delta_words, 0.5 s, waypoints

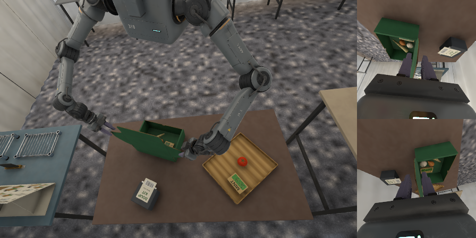R -524 851 479, 45 88 -15, 33 0 94, 29. L -101 858 331, -53 82 19, -34 0 -94, 27. Base. Camera 1107, -12 84 52, 99 14 0

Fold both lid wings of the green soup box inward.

R right 10 down 20 near 4 tipaway 0 close 14 L left 12 down 20 away 4 tipaway 0 close 11 B500500500
